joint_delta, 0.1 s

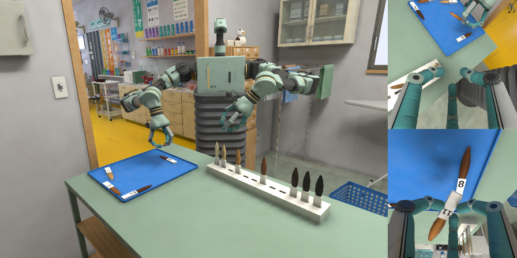R joints 42 56 -42 115 104 -105 -33, 469 -277 90, 21 24 -95, -39 91 14, 22, tips 0 -24 133, 13 9 131, -13 10 131. L joints 80 31 -78 93 128 -75 122, 513 -3 195, -8 -65 -76, -69 -51 51, 34, tips 0 25 146, 21 -13 147, -22 -13 147. Torso joints 436. Base. Camera 1498 -82 487, -95 -6 -29, -5 100 -3

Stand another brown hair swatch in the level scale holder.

R478444547527455522261485t500506497i500496500m502493497 L460524517538480580540501t500500500i500500500m500500500 B500500500
